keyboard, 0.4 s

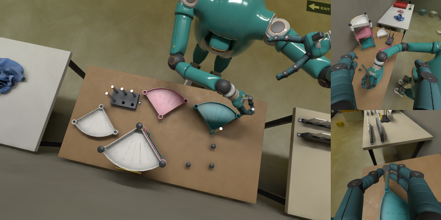R 443 968 221, 77 56 -32, -39 -1 -92, 10, tips 0 -13 146, 12 14 147, -12 14 147. L 399 630 335, -81 58 -8, -10 0 99, 126, tips 0 75 145, 12 -74 147, -12 -74 147. Base. Camera 1208, -1 98 22, 100 1 0

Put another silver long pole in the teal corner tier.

R> a2 f12 w2 k1 j1 x10
